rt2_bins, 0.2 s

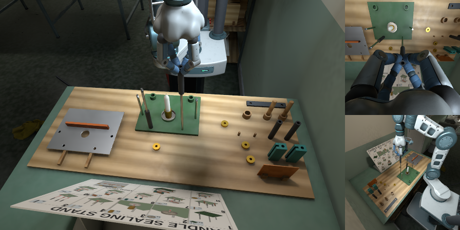R 505 3 1168, 0 0 -100, 75 66 0, 12, tips 0 -15 156, 15 0 157, 0 16 156, -16 0 157. Base. Camera 927 31 1500, -61 -9 -78, -7 100 -6

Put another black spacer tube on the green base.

0 127 128 119 128 128 128 255 128 128 128 128 128 128 128 128 128 128 128 128 128 128 128
